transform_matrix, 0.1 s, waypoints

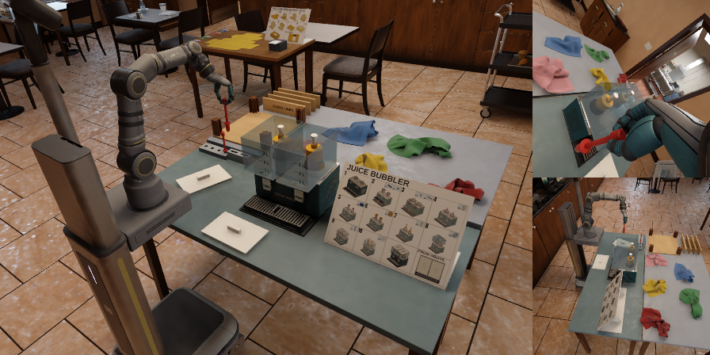R 460 -53 415, -9 -5 -99, 43 -90 0, 11, tips 13 26 104, 18 51 105, 4 50 105. Base. Camera -553 -1081 1005, 64 54 -55, 61 -79 -7
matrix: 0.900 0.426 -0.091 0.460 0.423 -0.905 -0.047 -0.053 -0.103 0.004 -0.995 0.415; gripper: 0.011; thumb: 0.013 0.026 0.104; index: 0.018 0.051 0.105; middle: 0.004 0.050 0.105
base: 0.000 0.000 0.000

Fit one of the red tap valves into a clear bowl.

matrix: 0.961 0.259 -0.100 0.443 0.257 -0.966 -0.031 -0.129 -0.104 0.004 -0.995 0.455; gripper: 0.000; thumb: 0.014 0.035 0.101; index: 0.018 0.045 0.103; middle: 0.004 0.047 0.104
base: 0.000 0.001 0.000
